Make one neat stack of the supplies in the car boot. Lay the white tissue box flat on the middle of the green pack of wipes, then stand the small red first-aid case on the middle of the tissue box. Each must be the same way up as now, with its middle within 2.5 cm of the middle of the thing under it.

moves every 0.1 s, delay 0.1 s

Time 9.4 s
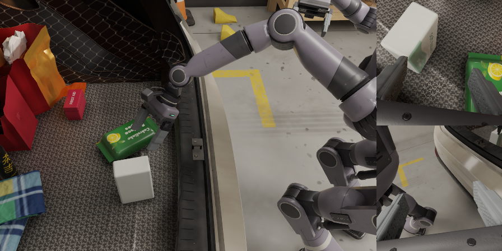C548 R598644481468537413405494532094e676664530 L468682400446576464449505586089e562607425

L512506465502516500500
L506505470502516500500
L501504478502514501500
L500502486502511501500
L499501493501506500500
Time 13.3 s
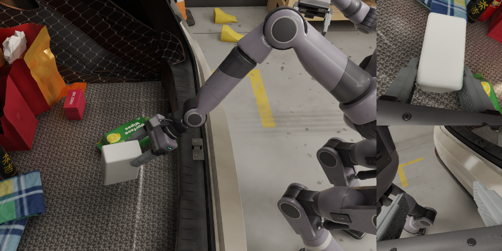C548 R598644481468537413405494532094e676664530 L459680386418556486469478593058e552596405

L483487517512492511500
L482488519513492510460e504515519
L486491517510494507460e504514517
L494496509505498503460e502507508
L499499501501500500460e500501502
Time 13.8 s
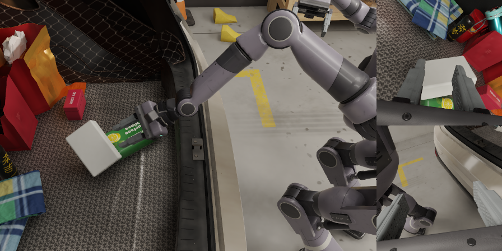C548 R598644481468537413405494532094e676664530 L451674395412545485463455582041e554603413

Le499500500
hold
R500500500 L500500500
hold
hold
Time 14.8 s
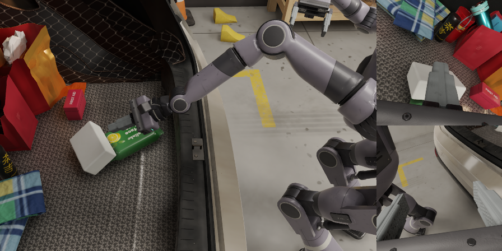C548 R598644481468537413405494532094e676664530 L443675406408536488473462589000e555615421

L467500546486511503500
L471498542487512498500
L476498535488514493500
L482495523490514492500
L487494517492515492500
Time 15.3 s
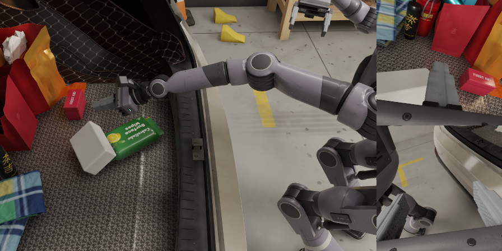C548 R598644481468537413405494532094e676664530 L430676427407536499493483598000e550638420

L493495513494514493500
L496495509495513494500
L498498505497509497500
L499499501
hold
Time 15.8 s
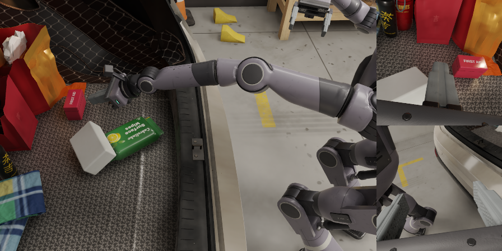C548 R598644481468537413405494532094e676664530 L426673433412546515514494599000e542632408

L500500500
hold
R500503500 L500503500
R500509500e500509500 L500509500e500512500
R500517500e500518500 L500518500e500520501
R500524500e500523500 L500525500500500499500e500525500
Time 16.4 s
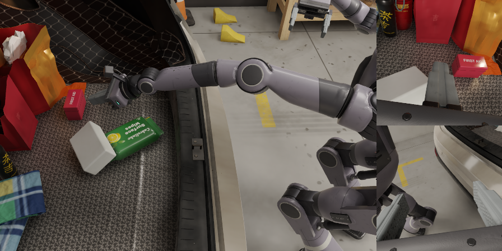C548 R598646481468537413405493532094e676665530 L426675433412546516514494599000e542634408

R500527500e502524499 L500527500e499527499
R500524500e501522499 L500524499e499523499
R500519500e500519500 L500519500e500519500
R500518500e499519500 L500517500e500519500
R500519500e500519500 L500518500e500519500
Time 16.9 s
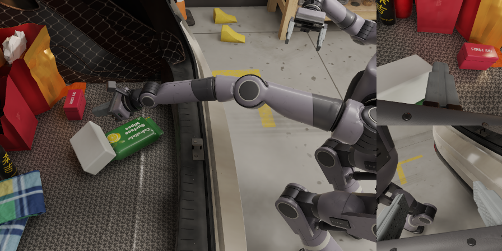C548 R598658481468537413405494532094e677677530 L426688433413546516514494599000e542646407

R500518500e500518500 L500518500e500518500
R500514500e499516501 L500515500e500515500
R500508500e498511501 L500508501e500510501
hold
L500499500
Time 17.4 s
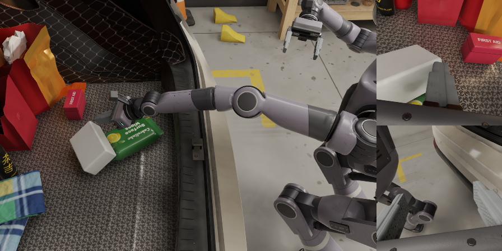C548 R598667481468537413405494532094e676686530 L426696433413546516514494599000e542655408

hold
hold
L497507497
L494513494
L494512489499499500500
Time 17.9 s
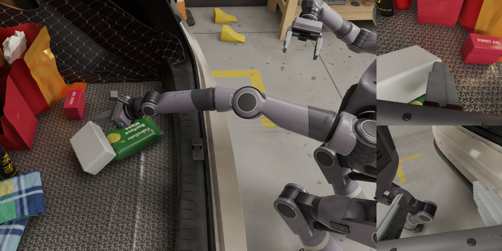C548 R598666481468537413405494532094e676686530 L426697433413546516514494599000e542657407

L496505487
L496503485499498500500
L496504483499498499500
L497504484
L497503484500499499500
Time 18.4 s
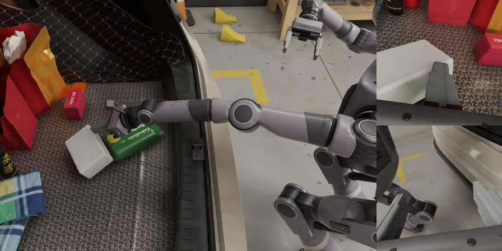C548 R598667481468537413405494532094e676686530 L423701426413547513512496599000e540662401

L497505484499498498500
L498506485499498498500
L498507485499498498500
L499506486499498499500
L502510489499499498500
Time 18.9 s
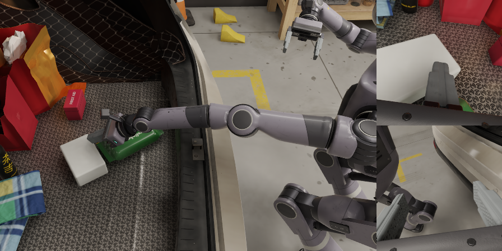C548 R598667481468537413405494532094e676686530 L421703418414550510509496600000e538663396

L506510493499499497500
L508512495499498496500e504494512
L511513497499498495500e504494515
L513511499e507485518
L515505500e508477519
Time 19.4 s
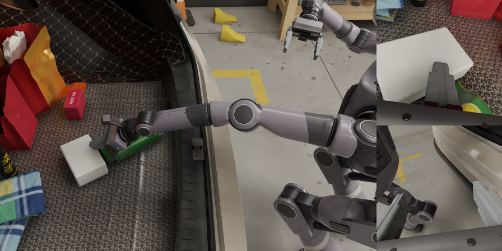C548 R598666481468537413405493532094e676686530 L424706414415553507506498600000e539660401

L513494500e508474515
L509481495e506473509
L504475487499502499500e501473498
L499479477499504498500e498478487
L495488467499505497500e492489479
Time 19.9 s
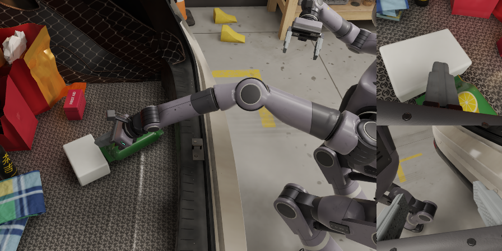C548 R598667481468537413405494532094e676687530 L429700411417555506507499600000e543646406

L493493461498507498500e491498476
L496498460498507498500e492501478
L501501462498507498500e494499481
L503502466498506498500e495502485
L503502471498505499500e496504489
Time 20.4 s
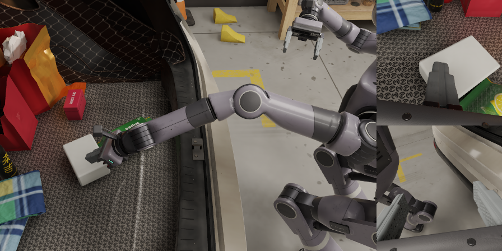C548 R598666481468537413405494532094e676686530 L427697392421559514518501598000e539643395

L502501483
hold
hold
hold
hold
L496502516499501501500
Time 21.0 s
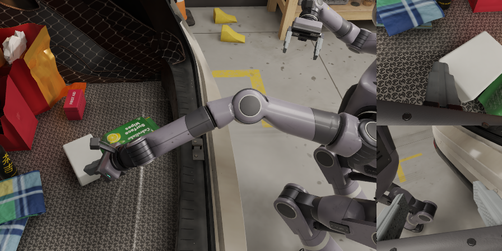C548 R598667481468537413405494532094e676686530 L427697383422560516523503597000e538644392

L492504531497502502500
L490505540496503503500
L489505540497503503500
L490508534498503502500
L492513525498502502500
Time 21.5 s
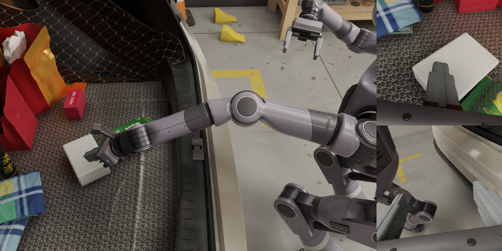C548 R598667481468537413405494532094e676686530 L424699397420558517526508596000e538651396

L495515513
L498516506
L499513501
L499511500
L501510496
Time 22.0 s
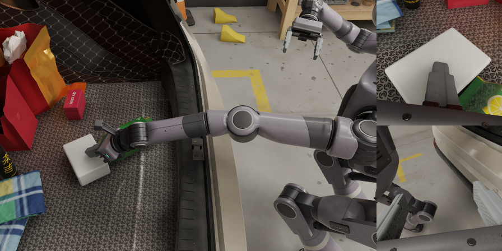C548 R598667481468537413405494532094e676686530 L422706407419557517528510596000e537662393

L505512492
L508513490500500497500
L510513487
L511513485499499497500e503489511
L512512485e502492512
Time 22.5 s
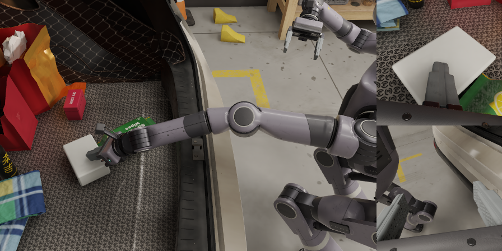C548 R599666481468537413405493532094e676686530 L423707403419556518527510596000e538658396

L512512485499499496500e503493509
L511513484e501493503
L511512484
L511512484499499496500
L511512485
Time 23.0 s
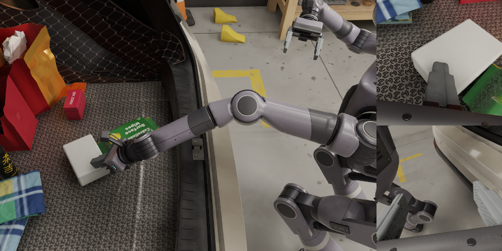C548 R599667481468537413405493532094e676687530 L428707396419557516526510596000e539652400

L510512485
L510508486
L507502490499499497500
L504494494
L503486493500499498500
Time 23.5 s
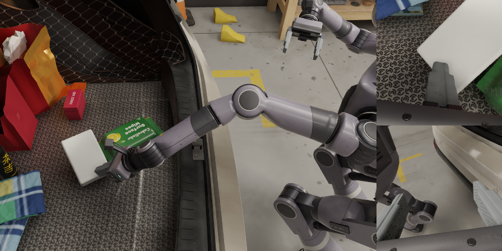C548 R598667481468537413405494532094e676687530 L432707389421559515525510596000e540648400

L506484484502498498500
L509486474503497497500
L510488470504496496500
L509490473503496497500
L505494484502498498500
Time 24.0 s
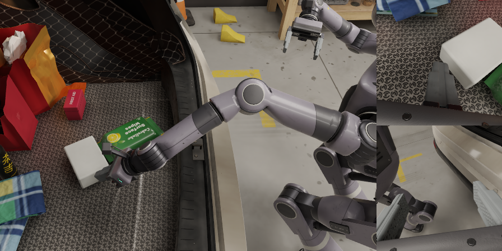C548 R598666481468537413405494532094e676687530 L435700379423562514521505598000e540641398

hold
hold
L500500500
L499501502
L491505511500500501500
